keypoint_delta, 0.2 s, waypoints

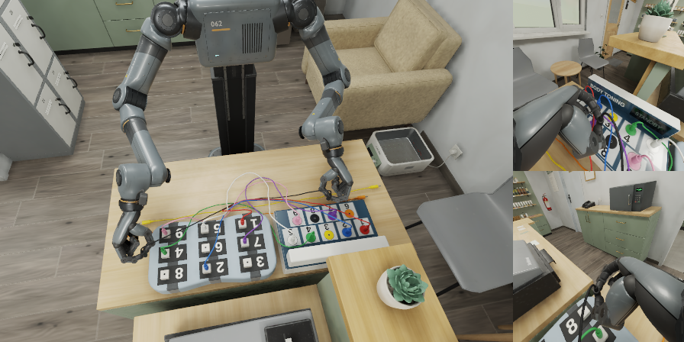R -291 781 222, 49 75 -45, -77 12 -63, 1, tips 16 34 107, 25 56 109, 6 45 63, -14 43 56. L 254 786 409, -40 75 -54, -88 -14 46, 1, tips 16 -34 108, 25 -56 110, 6 -46 62, -14 -43 56. Base. Camera 945, 2 84 54, 100 -3 0

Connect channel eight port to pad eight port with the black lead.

R510505492496500497503499503t503508497i499491495m500500500r500499500 L483502495504501497496500501t503491496i499509494m500500500r500501500 B500500500
